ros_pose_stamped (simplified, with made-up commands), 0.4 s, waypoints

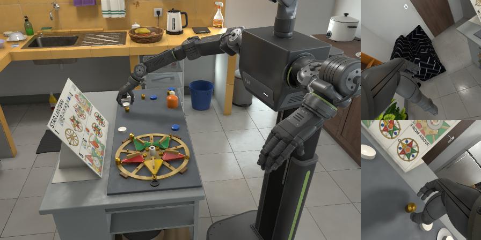R 495 -610 61, 0 0 -100, 100 -8 0, 39, tips 12 13 104, 20 65 105, 5 65 105, -8 34 56, -18 33 50. L 358 430 427, 0 0 -100, -100 0 0, 81, tips 13 10 103, 18 -89 104, 3 -90 105, -11 -90 102, -24 -88 86. Base. Camera 740 825 830, -31 -80 -52, -93 36 0
right_pose: {position: {x: 0.4953, y: -0.6102, z: 0.0612}, orientation: {x: 0.736, y: 0.677, z: -0.001, w: 0.001}}
right_gripper: {position: 0.0389}
right_thumb: {thumb_x: 0.0122, thumb_y: 0.0134, thumb_z: 0.1040}
right_index: {index_x: 0.0202, index_y: 0.0652, index_z: 0.1048}
right_middle: {middle_x: 0.0048, middle_y: 0.0647, middle_z: 0.1050}
right_ring: {ring_x: -0.0083, ring_y: 0.0338, ring_z: 0.0557}
right_little: {little_x: -0.0177, little_y: 0.0327, little_z: 0.0500}
left_pose: {position: {x: 0.3578, y: 0.4301, z: 0.4265}, orientation: {x: 0.707, y: -0.707, z: -0.001, w: 0.000}}
left_gripper: {position: 0.0806}
left_thumb: {thumb_x: 0.0127, thumb_y: 0.0104, thumb_z: 0.1033}
left_index: {index_x: 0.0177, index_y: -0.0891, index_z: 0.1042}
left_middle: {middle_x: 0.0033, middle_y: -0.0895, middle_z: 0.1052}
left_ring: {ring_x: -0.0105, ring_y: -0.0901, ring_z: 0.1021}
left_little: {little_x: -0.0236, little_y: -0.0879, little_z: 0.0857}
base: {forward: 0.0000, left: 0.0000, turn_left: 0.000}

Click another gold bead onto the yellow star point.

right_pose: {position: {x: 0.4951, y: -0.6089, z: 0.0325}, orientation: {x: 0.739, y: 0.674, z: -0.001, w: 0.001}}
right_gripper: {position: 0.0271}
right_thumb: {thumb_x: 0.0123, thumb_y: 0.0195, thumb_z: 0.1040}
right_index: {index_x: 0.0202, index_y: 0.0577, index_z: 0.1049}
right_middle: {middle_x: 0.0048, middle_y: 0.0580, middle_z: 0.1050}
right_little: {little_x: -0.0175, little_y: 0.0326, little_z: 0.0501}
left_pose: {position: {x: 0.3578, y: 0.4300, z: 0.4266}, orientation: {x: 0.707, y: -0.707, z: -0.001, w: 0.000}}
left_thumb: {thumb_x: 0.0126, thumb_y: 0.0103, thumb_z: 0.1033}
base: {forward: 0.0000, left: -0.0002, turn_left: 0.000}
